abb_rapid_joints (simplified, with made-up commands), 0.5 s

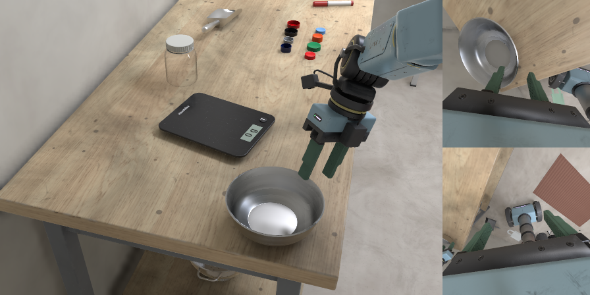R joints 109 7 -89 74 -72 98 -111, 458 16 1214, 0 0 -100, 0 -100 0, 110. L joints 7 110 -39 125 70 -64 37, 257 537 984, -1 34 -94, 0 -94 -34, 48. Torso joints 367. Camera -224 988 1548, 69 -37 -63, -48 -88 0
T_ROB_R: MoveAbsJ [109.3,6.6,-89.3,74.0,-72.2,97.9,-111.2], v10, fine, tool0;
T_ROB_R: g_MoveTo 110.0;
T_ROB_L: MoveAbsJ [6.6,109.6,-38.8,124.6,70.2,-64.2,36.8], v10, fine, tool0;
T_ROB_L: g_MoveTo 48.3;
Set_torso [366.8];

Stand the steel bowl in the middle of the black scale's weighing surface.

T_ROB_L: MoveAbsJ [3.6,103.7,-40.3,119.4,64.6,-62.4,36.6], v100, fine, tool0;
T_ROB_L: g_MoveTo 36.3;
